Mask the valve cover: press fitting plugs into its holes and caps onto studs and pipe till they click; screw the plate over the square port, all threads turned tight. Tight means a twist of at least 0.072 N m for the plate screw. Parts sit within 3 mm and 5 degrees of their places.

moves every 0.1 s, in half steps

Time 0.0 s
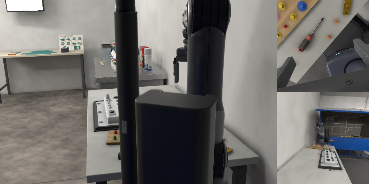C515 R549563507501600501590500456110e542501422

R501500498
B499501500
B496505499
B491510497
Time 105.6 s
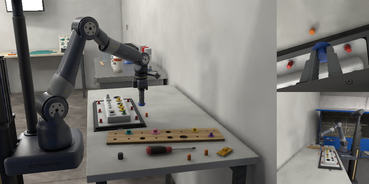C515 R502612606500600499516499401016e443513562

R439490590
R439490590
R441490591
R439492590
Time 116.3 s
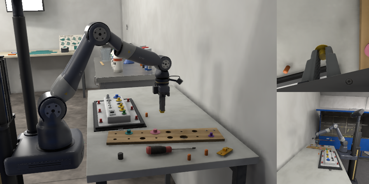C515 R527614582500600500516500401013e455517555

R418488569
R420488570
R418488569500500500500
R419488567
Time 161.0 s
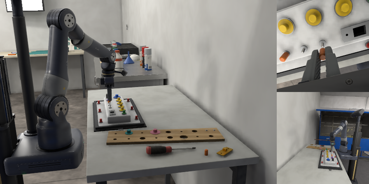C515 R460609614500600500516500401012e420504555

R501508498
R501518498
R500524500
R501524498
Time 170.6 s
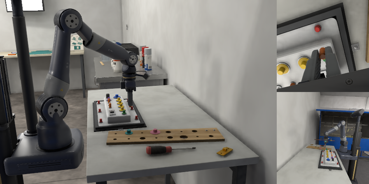C515 R486608591501600500516500401012e428504550

R428490585
R429488583499500502500
R428488585
R428490585
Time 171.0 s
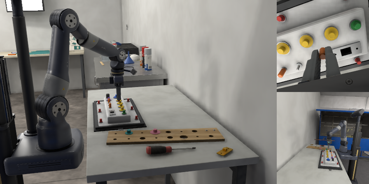C515 R472606607500600499516499401012e423504555

R433494579
R442498570
R460508545
R482516520
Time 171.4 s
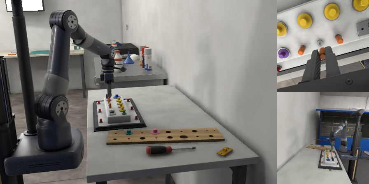C515 R458606623500600500516500401012e421506561

R495510506
hold
R501500498
hold
hold
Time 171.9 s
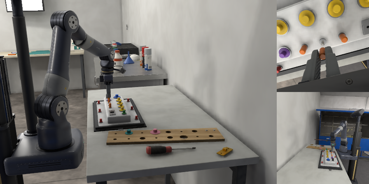C515 R457608625500600500516500401012e422506562

hold
R502498496
R503500495
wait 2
R499498497
hold
R501504498
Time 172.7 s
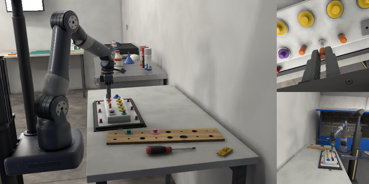C515 R457608625500600500516500401012e422506562

R500514500
R500522500
R500524500
R501526498
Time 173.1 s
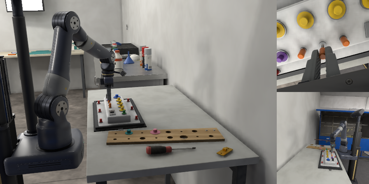C515 R457612625500600500516500401012e423507564

R501528498
R499530497
R499524497
R499518497
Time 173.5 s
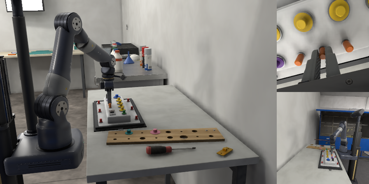C515 R458617625500600500516500401012e424508566

R499518497500500500500
hold
hold
R499508497
R499500497500500500511
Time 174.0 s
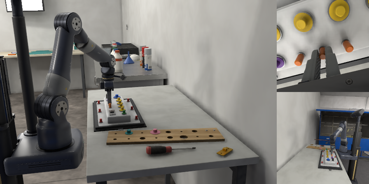C515 R458617625500600500516500401012e424508566

R499498497
R499496497500500500500
hold
R501496498
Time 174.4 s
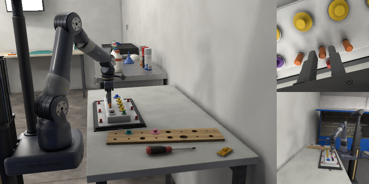C515 R457617625500600500516500401023e424508566

R501486498
R504474495
R522468477501504498500
R544468455501510498500
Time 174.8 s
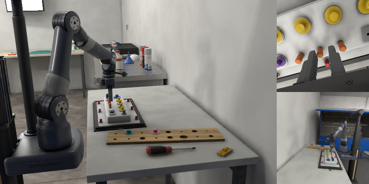C515 R460612623501600501515500401023e423507563

R562482435499516497500
R575496427500518496505
R578504425500518496500
R578506422500516496500
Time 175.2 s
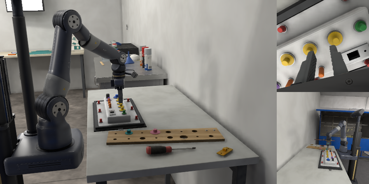C515 R477611606503600500501500400028e426505556

R578506420500518496500
R579506423498518495500
R579506423498518495500
R578506425500518496500
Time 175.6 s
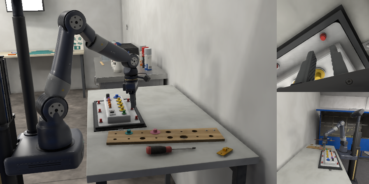C515 R494612590506600500487500401028e432506552

R579506423498518495500
R580506421498518495500
R578506422498516495500
R578506422498518495500
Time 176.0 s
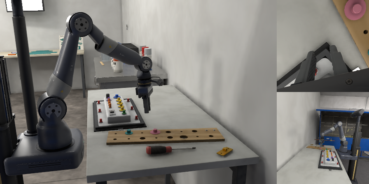C515 R509613575508600498476500403028e440508549

R578506425498518495500
R578506425498518495500
R578508422498518495500
R578506422498518495500
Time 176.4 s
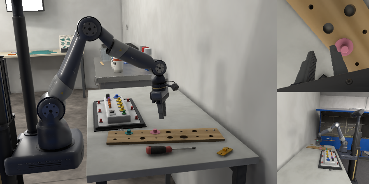C515 R526615559511599496463500407028e450512545

R578506422498518495500
R578506422497516496500
R578506422497516496500
R578506422498518495500
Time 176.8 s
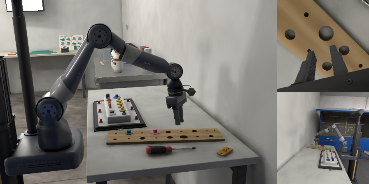C515 R546616540513599493450500413028e462519540

R578506422498518495500
R578506422495518496500
R577506424495518496500
R577506424497518496500
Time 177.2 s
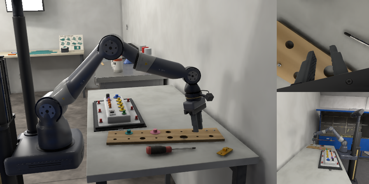C515 R563618524514598489439500421028e474530533

R578506422497518496500
R575506423495518496500
R570508427496516494500
R563512439498514495500
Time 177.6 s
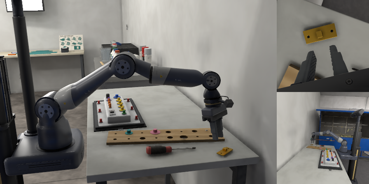C515 R577620509515598485430500429028e486548526

R540516459499508497500
R518518480498504499500
R505510494
hold
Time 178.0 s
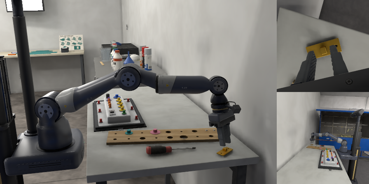C515 R583623504515598484427500432028e491559524

hold
hold
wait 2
R496496503
hold
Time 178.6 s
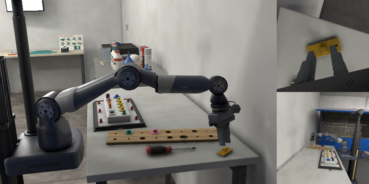C515 R583623504515598484427500432028e491558524

hold
hold
R498512499
R499526497
R499532497
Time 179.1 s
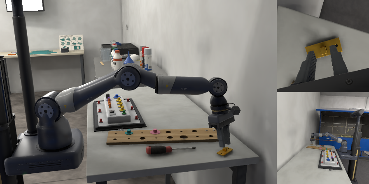C515 R583626504515598484427500432028e491559524

R499528497
R498516499
hold
hold
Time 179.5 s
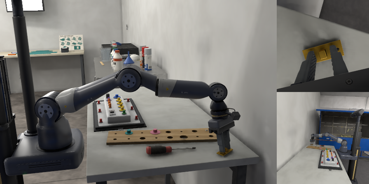C515 R583630504515598484427500432028e491560524

R498498499501500498472
hold
hold
R499498502
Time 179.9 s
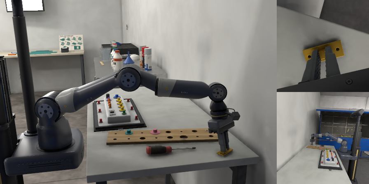C515 R583630503516597484427501432012e491560524

hold
hold
hold
hold
R498486499
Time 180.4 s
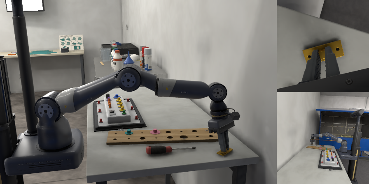C515 R583630504515598484427500432011e491560524

R495470502500498500500
R480450515500494500500
R458442531500490500500
R435450547500486500500
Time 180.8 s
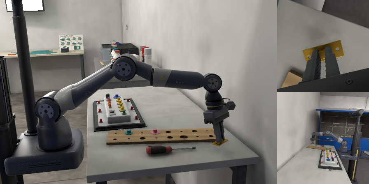C515 R577620508517597485431501428011e487549525

R419468559500482500500
R412478567500480500500
R410482568499480502500
R408486567499480502500
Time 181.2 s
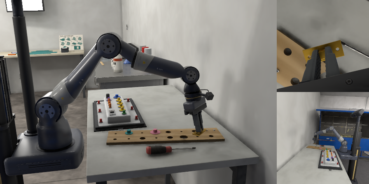C515 R559616522519597487442500418011e472528532

R409486565502480501500
R411486566502478501500
R411486566499478502500
R411486566499480502500
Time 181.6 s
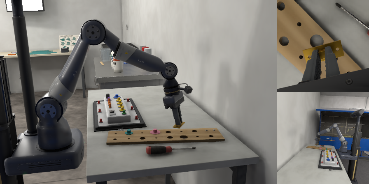C515 R540613537521597490456500410011e456516537

R411486566502480501500
R412486564502480501500
R412486564500480500500
R413486565500480500500
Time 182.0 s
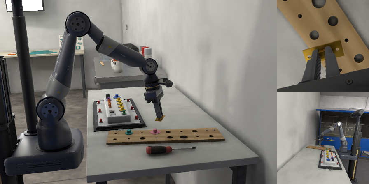C515 R521611551522597493470500405011e441507541

R413486565501480503500
R411486566501478503500
R411486566502478501500
R413486565500480500500
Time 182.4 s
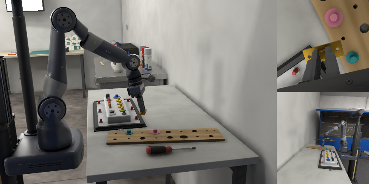C515 R501608565523597497486500401011e426503542

R412484567500480500500
R412486567502480501500
R413486565501480503500
R413486565501478503500
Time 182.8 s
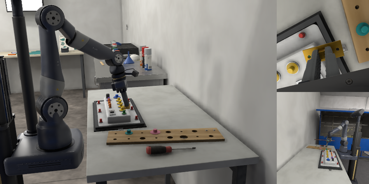C515 R482605579523597500501500400011e413501540

R412486567502478501500
R419490563500480500500
R430496553499484502500
R454506536501490503500
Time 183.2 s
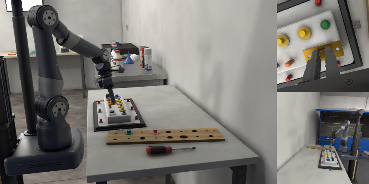C515 R466604592523597503515499401011e407501536

R477514520502494501500
R492512507
hold
hold
hold
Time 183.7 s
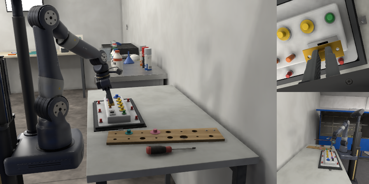C515 R464606593522597504517500401011e408501537

hold
hold
R503500499
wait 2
R501498498
hold
R501500498
